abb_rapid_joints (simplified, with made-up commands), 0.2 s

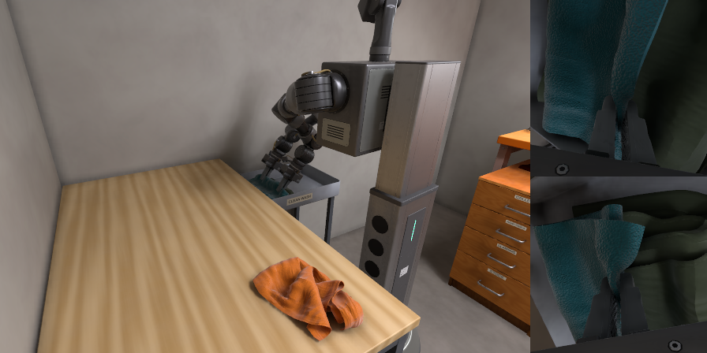R joints 72 -5 -128 46 -17 20 -15, 608 75 697, 9 56 -82, -7 -82 -57, 6. L joints 76 -22 -139 71 -79 -5 3, 444 88 697, 17 54 -82, -8 -82 -56, 7. Torso joints 718. Base. Camera -590 882 1320, 76 -52 -39, -56 -83 0
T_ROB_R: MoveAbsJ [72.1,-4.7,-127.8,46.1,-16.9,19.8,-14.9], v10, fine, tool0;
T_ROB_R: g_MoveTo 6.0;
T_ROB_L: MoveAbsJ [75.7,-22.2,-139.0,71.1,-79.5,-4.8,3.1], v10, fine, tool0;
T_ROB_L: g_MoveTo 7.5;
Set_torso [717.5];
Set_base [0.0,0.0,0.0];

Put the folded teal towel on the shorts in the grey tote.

T_ROB_R: MoveAbsJ [72.0,-5.0,-128.0,45.6,-17.1,20.1,-14.9], v20, fine, tool0;
T_ROB_R: g_MoveTo 4.4;
T_ROB_L: MoveAbsJ [75.4,-22.2,-139.0,70.8,-79.4,-5.2,2.8], v20, fine, tool0;
T_ROB_L: g_MoveTo 5.1;
